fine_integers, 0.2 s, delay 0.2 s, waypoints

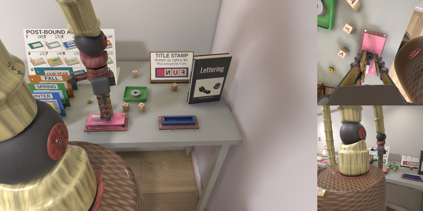R 363 93 55, 1 0 -100, -79 -61 -1, 21. Base. Camera -81 -252 567, 71 23 -66, 32 -95 2
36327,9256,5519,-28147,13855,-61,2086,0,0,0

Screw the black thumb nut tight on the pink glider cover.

36374,9257,5561,-20677,23543,-85,1496,33,-71,-2
